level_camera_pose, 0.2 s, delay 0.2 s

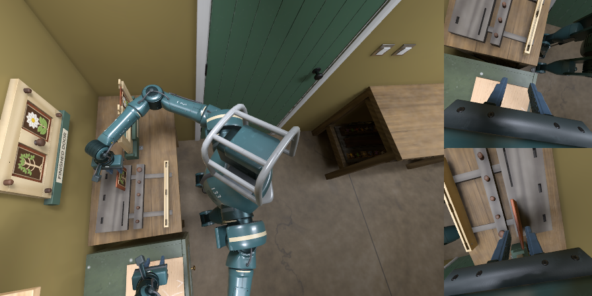R -366 958 216, 0 99 -15, -99 -2 -10, 30. L -142 918 -148, -4 94 35, 99 -1 13, 44. Base. Camera 1132, 12 93 34, 99 -13 0
R408740304500599485401498490030 L464730213496594535599499513044 B500500500

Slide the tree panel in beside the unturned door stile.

R408743303500599485400498491018
